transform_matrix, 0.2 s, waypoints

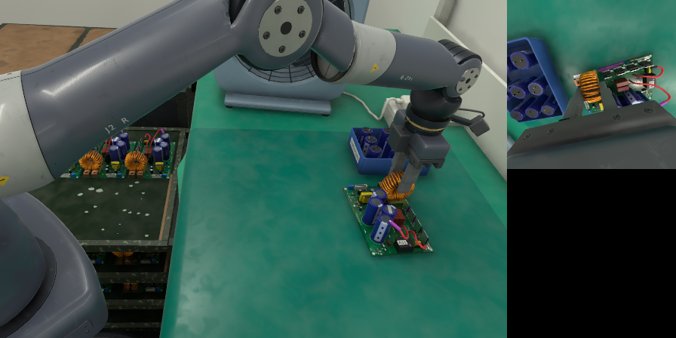R 673 -252 805, -1 0 -100, -64 -77 0, 31. Camera 79 -386 1274, 58 48 -66, 68 -73 6
matrix: 0.767 -0.641 -0.009 0.673 -0.641 -0.767 0.004 -0.252 -0.009 0.002 -1.000 0.805; gripper: 0.031

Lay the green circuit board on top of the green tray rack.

matrix: 0.777 -0.630 -0.002 0.673 -0.630 -0.777 0.002 -0.252 -0.003 -0.001 -1.000 0.809; gripper: 0.001
